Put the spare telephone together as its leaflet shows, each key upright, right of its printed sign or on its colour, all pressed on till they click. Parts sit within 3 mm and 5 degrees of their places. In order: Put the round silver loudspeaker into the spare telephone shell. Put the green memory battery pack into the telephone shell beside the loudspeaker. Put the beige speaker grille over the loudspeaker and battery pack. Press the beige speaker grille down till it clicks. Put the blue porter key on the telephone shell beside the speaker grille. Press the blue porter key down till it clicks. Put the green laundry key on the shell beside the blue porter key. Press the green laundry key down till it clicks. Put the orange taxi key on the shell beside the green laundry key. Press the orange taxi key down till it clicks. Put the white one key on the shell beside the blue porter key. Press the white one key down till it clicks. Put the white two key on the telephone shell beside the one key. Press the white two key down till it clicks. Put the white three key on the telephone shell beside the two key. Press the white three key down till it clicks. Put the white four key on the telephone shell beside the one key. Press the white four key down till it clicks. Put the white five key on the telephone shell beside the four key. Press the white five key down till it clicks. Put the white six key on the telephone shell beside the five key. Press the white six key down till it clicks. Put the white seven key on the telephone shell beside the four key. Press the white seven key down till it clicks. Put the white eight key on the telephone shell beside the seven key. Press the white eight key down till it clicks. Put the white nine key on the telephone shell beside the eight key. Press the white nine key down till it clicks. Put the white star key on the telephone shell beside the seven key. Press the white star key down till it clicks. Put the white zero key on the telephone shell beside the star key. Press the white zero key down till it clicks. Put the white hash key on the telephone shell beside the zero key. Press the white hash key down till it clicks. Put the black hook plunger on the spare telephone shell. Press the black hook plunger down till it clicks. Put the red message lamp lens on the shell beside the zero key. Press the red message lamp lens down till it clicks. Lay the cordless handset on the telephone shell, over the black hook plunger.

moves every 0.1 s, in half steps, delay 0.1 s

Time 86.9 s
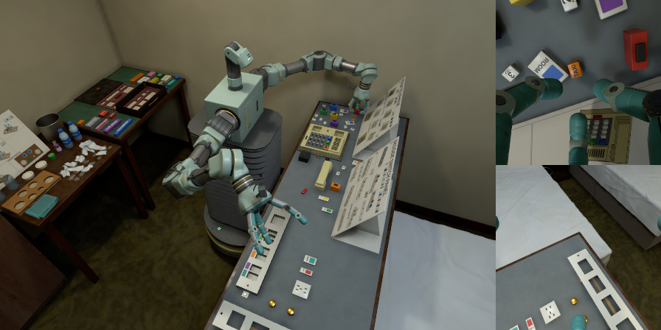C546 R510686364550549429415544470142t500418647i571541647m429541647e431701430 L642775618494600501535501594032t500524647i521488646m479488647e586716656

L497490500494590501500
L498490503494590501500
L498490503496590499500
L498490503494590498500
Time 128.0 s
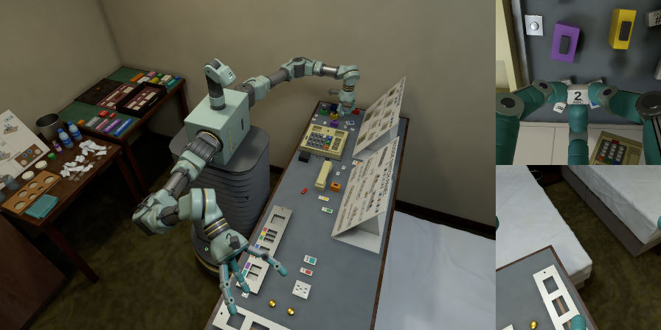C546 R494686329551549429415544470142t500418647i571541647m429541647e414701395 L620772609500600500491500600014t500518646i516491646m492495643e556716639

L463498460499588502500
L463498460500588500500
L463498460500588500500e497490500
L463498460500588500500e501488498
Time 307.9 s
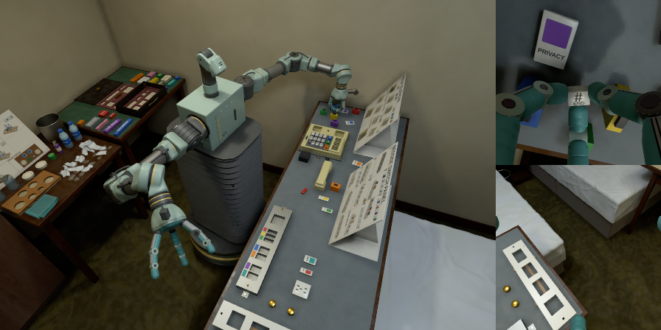C546 R449686348538549421411544485142t500418647i571541647m429541647e382700427 L619783636500600500541500409014t500518647i514490646m491495643e552718658

L427432407500514500500
L411458383500516500500
L402480374500516500500
Re503498500 L400492370500518500500i494510496m502502499e510494490
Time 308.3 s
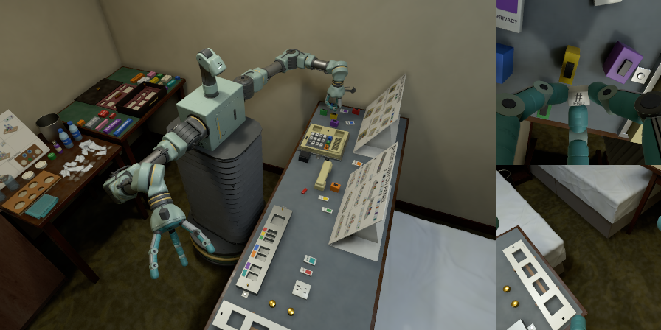C546 R449686348538549421411544485142t500418647i571541647m429541647e382700427 L606772618501600500533500405014t500518647i514490646m492495643e550715661

L399498369499518502500e521494478
L399498369499518502500e531492466
L396498369499516502500
L399498369499516502500
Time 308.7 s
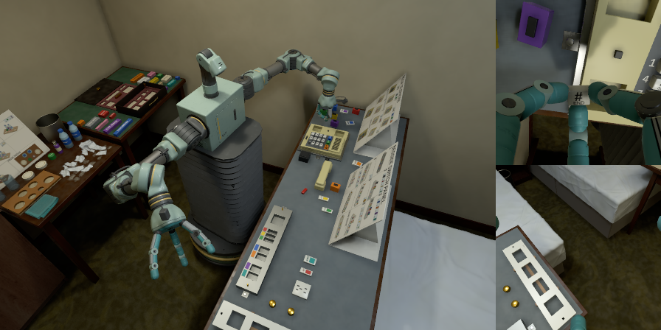C546 R449686348538549421411544485142t500418647i571541647m429541647e382700427 L590772596501600501523500403014t500518647i515491647m492495643e554714657

L399502369499516502500
L402508371499516502500
L411520385499516502500
L425536406499514502500
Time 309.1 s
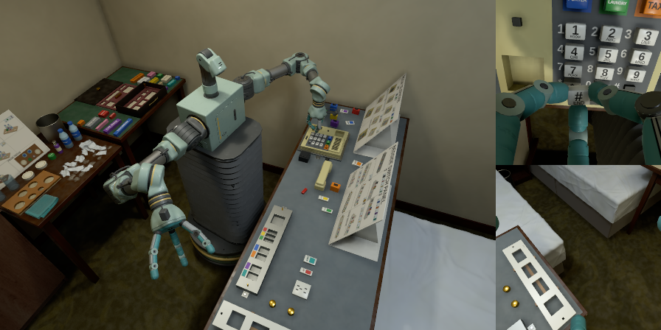C546 R449686348538549421411544485142t500418647i571541647m429541647e382700427 L576773577501600501515501401014t500518647i515491647m492495643e561714648

L447540437499512502500
L470528467
hold
hold
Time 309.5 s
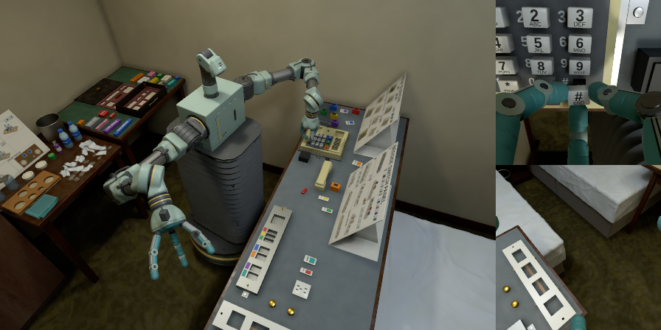C546 R449686348538549421411544485142t500418647i571541647m429541647e382700427 L567779567500600501509501400014t500518647i515491647m492495643e567717637

hold
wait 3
L500498503
L502500504m500502499
hold
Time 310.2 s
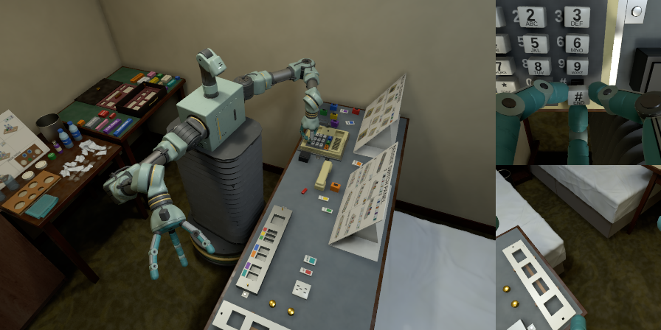C546 R449686348538549421411544485142t500418647i571541647m429541647e382700427 L567779567500600500509500400014t500518647i515491647m492495643e567717637

hold
hold
L499506502498504499500
L499512502498508499500
L499516502500510500500
